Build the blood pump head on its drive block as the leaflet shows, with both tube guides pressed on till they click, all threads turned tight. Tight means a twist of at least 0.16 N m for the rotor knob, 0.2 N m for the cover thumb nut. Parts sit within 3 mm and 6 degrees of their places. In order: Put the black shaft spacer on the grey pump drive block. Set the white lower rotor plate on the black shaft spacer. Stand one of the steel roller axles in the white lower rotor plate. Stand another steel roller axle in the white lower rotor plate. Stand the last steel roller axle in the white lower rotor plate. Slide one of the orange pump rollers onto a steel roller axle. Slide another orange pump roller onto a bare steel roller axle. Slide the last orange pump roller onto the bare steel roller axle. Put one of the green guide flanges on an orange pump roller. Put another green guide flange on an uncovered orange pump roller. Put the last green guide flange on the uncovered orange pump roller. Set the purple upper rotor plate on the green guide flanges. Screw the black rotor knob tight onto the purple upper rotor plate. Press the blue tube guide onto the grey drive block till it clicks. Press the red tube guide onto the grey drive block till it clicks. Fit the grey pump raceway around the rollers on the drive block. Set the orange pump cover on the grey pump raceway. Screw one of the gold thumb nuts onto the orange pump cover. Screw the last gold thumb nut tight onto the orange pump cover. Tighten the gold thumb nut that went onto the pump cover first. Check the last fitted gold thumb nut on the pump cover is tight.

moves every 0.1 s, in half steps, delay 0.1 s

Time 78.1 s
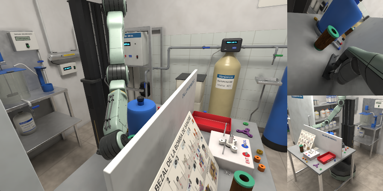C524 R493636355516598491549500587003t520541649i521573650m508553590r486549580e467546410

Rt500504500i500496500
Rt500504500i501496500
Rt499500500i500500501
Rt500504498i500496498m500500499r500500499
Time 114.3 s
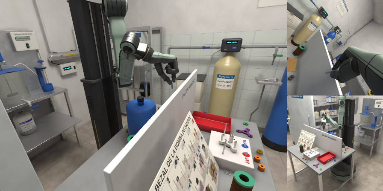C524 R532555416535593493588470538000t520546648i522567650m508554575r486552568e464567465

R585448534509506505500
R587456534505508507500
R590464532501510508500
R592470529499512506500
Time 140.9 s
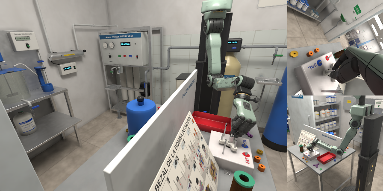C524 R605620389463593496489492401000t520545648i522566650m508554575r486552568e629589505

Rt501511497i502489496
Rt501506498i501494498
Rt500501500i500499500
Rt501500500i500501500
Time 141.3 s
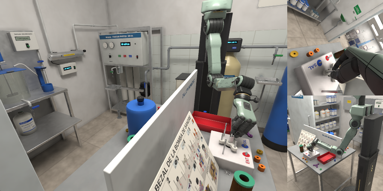C524 R605620389463593496489492401000t520545648i522567650m508554575r486552568e629588505

Rt501499500
Ri500501500
Rt500499500
Rt500496500i499504500
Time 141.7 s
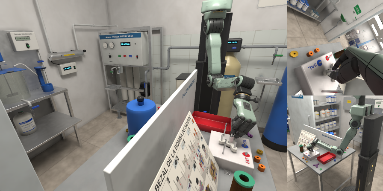C524 R605620389463593497489492401000t520543649i522568650m508554575r486552568e629589505

Rt500495499i499505499
Rt500497500i499504500m500500502r500499502
Rt500498500r500498506
Ri500501501m500498508r500497508
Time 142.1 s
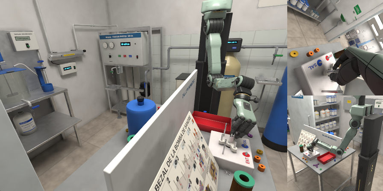C524 R605620389463593497489492401005t520539648i521573649m508554576r486552568e629589505

Rm500497508r500498508
Rm500499508r500499506
Rm500501506
Rr500500502
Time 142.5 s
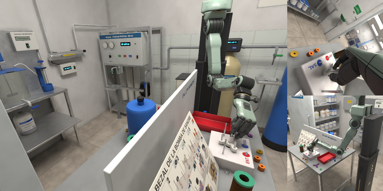C524 R605620389463593497489492401005t520539648i521574650m508551585r487549578e629589505

Rm500500503
R500498500t500499501i500501500
R500482500t499495500i499505499
R496462500t500492500i499508499
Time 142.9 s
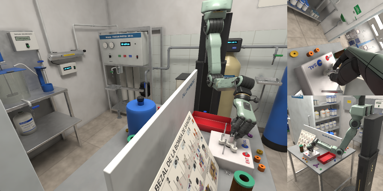C524 R605620389463593497489492401006t520538649i521574650m508552589r487549579e629588505

R479444497504504500500t500492500i499508500
R457432493510508499500
R439426494514510500500
R427426495516512498500
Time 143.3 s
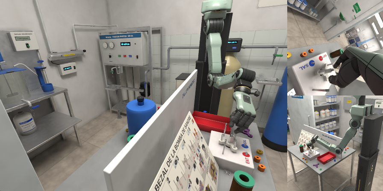C524 R600608389463593501486495401018t520530649i520582650m508552589r486549579e628586499

R423424499516512496500
R424422503516512496500
R424422507516510496500
R425422509515508494500
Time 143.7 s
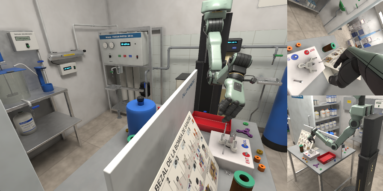C524 R584592389466593515477507403019t519529649i520583650m508552589r486549579e620576485

R423422512513508490500
R423422512509508489500
R421424514507506489500
R417426514504504487500
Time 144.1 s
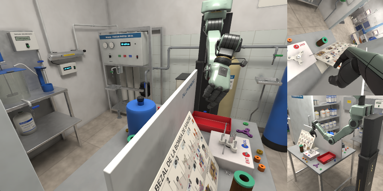C524 R567574392473593525473518406019t519529649i520583650m508552589r486549579e608563474

R413432515502502486500
R410438519500502484500
R407452530496502482500
R404464538494500481500
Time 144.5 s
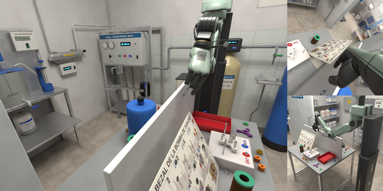C524 R548559396485595528473523407019t519529649i520583650m508552589r486549579e592550469

R406486552493498479500
R411506563493498479500
R422528572492500481500
R435540577492500481500
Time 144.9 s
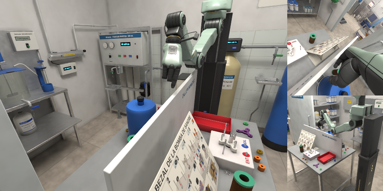C524 R528556407500597524477523405019t519529649i520583650m508552589r486549579e574543476

R448550581492500483500
R456552584492500485500
R466558587492500487500
R473560588493502491500
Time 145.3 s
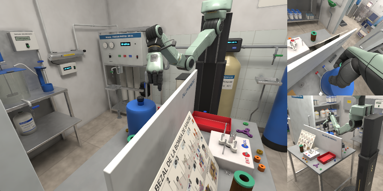C524 R516566424513598517480519404019t519529649i520583650m508552589r486549579e565550491

R481562587493502495500
R489562588494502497500
R495562587496504500500
R497562587496504502500
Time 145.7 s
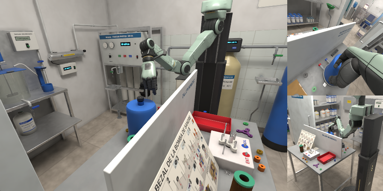C524 R511580444518598511480514403019t519529649i520583650m508552589r486549579e566563506

R497564589496504502500
R495564587497504504500
R493564586497504506500
R491564586497506506500
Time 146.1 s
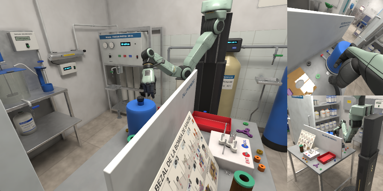C524 R510594463515599506476510403019t519529649i520583650m508552589r486549579e574575520

R491566586497506506500
R488566584499504506500
R488568584499506508500
R490568584497506508500
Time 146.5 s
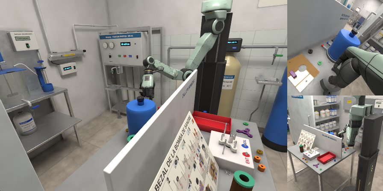C524 R508609483510599503472506404019t519529649i520583650m508552589r486549579e582583532

R492568584499506508500
R494568581499508508500
R497564573499508508500
R500560564501506508500
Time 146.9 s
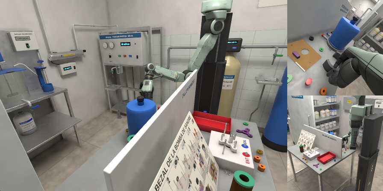C524 R505624501504600500467502406019t519529649i520583650m508552589r486549579e591588541

R502554546501504506500
R501544526
R501526510
R500510502
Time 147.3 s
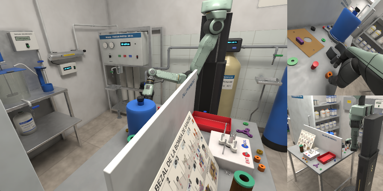C524 R505636512500600500463500407019t519529649i520583650m508552589r486549579e597591544

hold
hold
R502510498
R502522498
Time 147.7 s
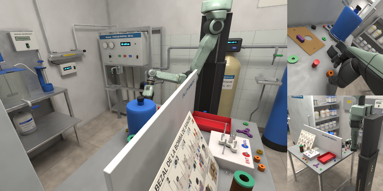C524 R505637512500600500464500407019t519529649i520583650m508552589r486549579e597591545

R502528500
R500526500500500502500
R500516500
hold
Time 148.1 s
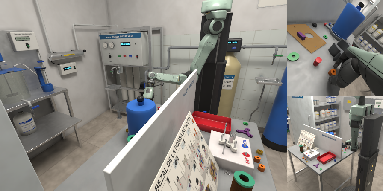C524 R506643512500600500464500407019t519529649i520583650m508552589r486549579e598591544

hold
Rt500503500i500498500
Rt500506500i500495500
Rt500506500i500495500
Rt500505500i501494500
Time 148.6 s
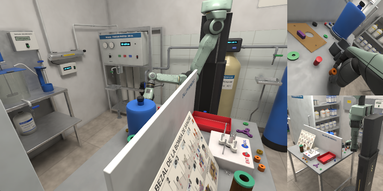C524 R505644512500600500464500407014t520533649i520580650m508552589r486549579e598591544

Rt500505500i501494500
Rt500505500i501494500
Rt500503499i500497499
Rt501507498i501493498m500500498r500500498
